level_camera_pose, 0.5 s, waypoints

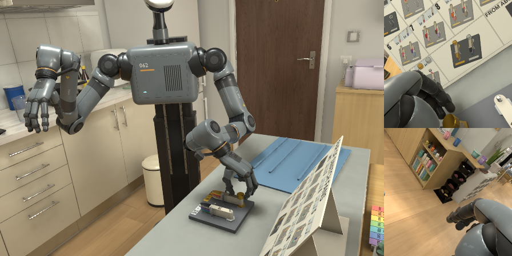R -471 272 898, 1 100 0, -9 0 -100, 96, tips 17 -13 122, 29 106 123, 6 107 125, -18 107 121. L 113 532 822, 0 100 0, -92 0 40, 30, tips 17 -23 123, 26 -70 124, 6 -71 124, -13 -40 67. Base. Camera 596, -3 34 94, 100 7 0
R382568475501600500491500400096t500500500i500500500m500500500r500500500 L528633455500600500408500540030t500500500i500500500m500500500r500500500 B500500500

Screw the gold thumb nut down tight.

R383568475 L529633455500600500408500540031i500501500
